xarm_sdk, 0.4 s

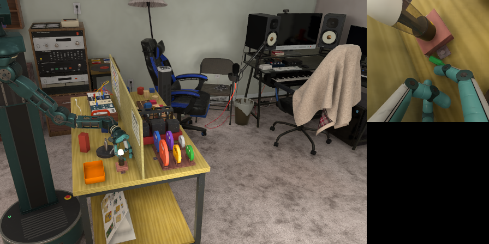R 486 465 840, 61 10 -78, -77 -13 -62, 32, tips 0 29 106, 19 11 152, -18 10 152. Base. Camera 1860 -68 1792, -75 49 -45, 54 84 3
arm.set_servo_cartesian([485.6, 464.7, 840.3, -141.6, -0.1, -80.4])
arm.set_gripper_position(182)
arm.move_thumb(0.0, 29.1, 106.0)
arm.move_index(19.5, 11.3, 151.5)
arm.move_middle(-18.0, 10.4, 152.0)
base.move(0.0, 0.0, 0.0)

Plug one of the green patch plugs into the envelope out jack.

arm.set_servo_cartesian([485.6, 463.1, 837.8, -141.8, -0.2, -80.5])
arm.set_gripper_position(209)
arm.move_thumb(0.0, 29.0, 105.8)
arm.move_index(20.3, 11.6, 153.9)
arm.move_middle(-22.8, 13.3, 154.0)
base.move(-0.2, 0.0, 0.0)
